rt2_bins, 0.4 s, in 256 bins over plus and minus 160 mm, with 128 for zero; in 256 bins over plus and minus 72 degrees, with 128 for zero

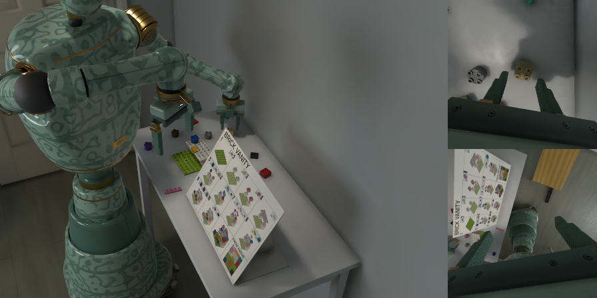R 465 -102 512, 0 0 -100, 0 -100 0, 110. L 216 538 45, -1 0 -100, 86 51 -1, 50. Base. Camera 1122 -869 1302, -43 64 -63, 83 56 2

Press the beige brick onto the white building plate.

0 128 128 128 128 128 128 0 127 130 125 128 128 128 139 128 128 128
